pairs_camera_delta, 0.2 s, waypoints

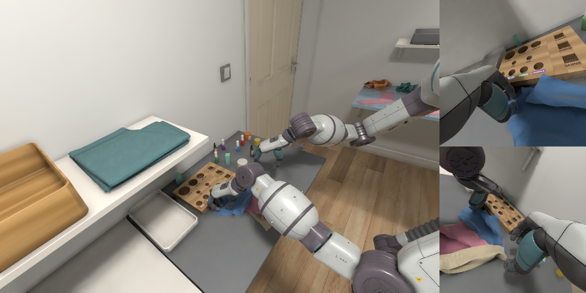R 223 89 972, 1 81 59, -96 -16 24, 55, tips 21 21 153, 30 96 155, 6 96 155. L 21 267 913, 8 82 56, 98 5 -21, 11, tips 23 -48 148, 30 -76 151, 6 -84 152. Base. Camera 755, -9 -82 -57

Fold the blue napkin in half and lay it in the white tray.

R: position x=+0 y=+0 z=+0 grip=+1 thumb thumb_x=+0 thumb_y=+0 thumb_z=+0 index index_x=+0 index_y=+0 index_z=+0 middle middle_x=+0 middle_y=+0 middle_z=+0 | L: position x=-1 y=+0 z=+0 rotation rx=+0.0 ry=+0.0 rz=-0.1 grip=+40 thumb thumb_x=-2 thumb_y=+23 thumb_z=+5 index index_x=+1 index_y=-23 index_z=+4 middle middle_x=-1 middle_y=-11 middle_z=+4 | base forward=+0 left=+0 turn_left=+0.0
